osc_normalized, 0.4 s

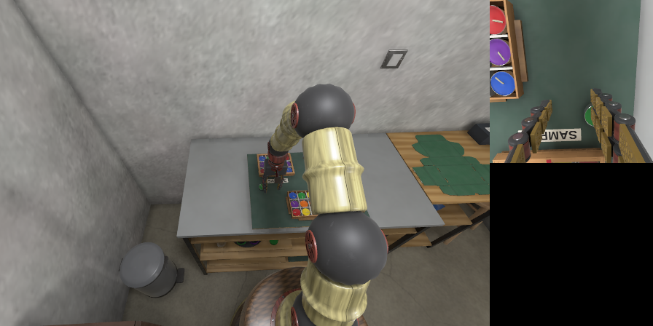R 554 -138 68, 0 0 -100, 27 96 0, 52. Base. Camera 50 165 943, 60 -20 -77, -31 -95 0

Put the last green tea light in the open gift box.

[0.202, 0.144, -0.046, 0.000, 0.000, 0.000, 0.20, 0.000, 0.000, 0.000]
